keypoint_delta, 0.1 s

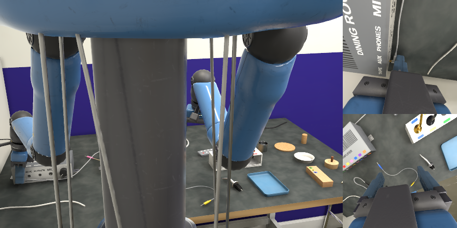R 95 513 1178, -3 98 17, 99 5 -13, 94. L -547 652 1128, -16 99 -4, 22 -1 -98, 0. Base. Camera 688, 0 34 94, 100 0 0

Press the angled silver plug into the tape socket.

R500500501500501500500501500 L498498509500501502500500502 B500500500
